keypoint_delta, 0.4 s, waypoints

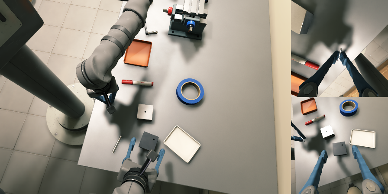R 28 666 37, 22 80 56, 94 -1 -35, 90. L -125 736 236, 1 100 0, -96 1 -27, 5. Camera 748, 3 95 32, 100 -4 0

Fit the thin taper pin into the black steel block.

R500500500501500501500500499 L466504488498500490499500509
